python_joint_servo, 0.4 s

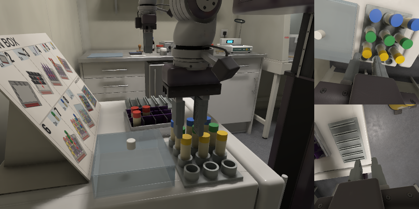R joints 3 35 35 87 0 22 -3, 451 -210 202, 0 0 -100, 1 -100 0, 22. L joints 11 58 29 79 -1 14 -99, 448 263 95, 0 0 -100, -100 -1 0, 31. Torso joints 881. Base. Camera 577 602 276, -18 -92 -34, -98 20 0
right.servo_j([0.054, 0.617, 0.618, 1.518, -0.005, 0.383, -0.055])
right.gripper.move(0.022)
left.servo_j([0.186, 1.004, 0.514, 1.380, -0.020, 0.245, -1.730])
left.gripper.move(0.031)
torso.move(0.881)
base.move(0.000, 0.000, 0.000)

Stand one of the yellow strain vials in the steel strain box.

left.servo_j([0.183, 1.031, 0.514, 1.358, -0.011, 0.238, -1.740])
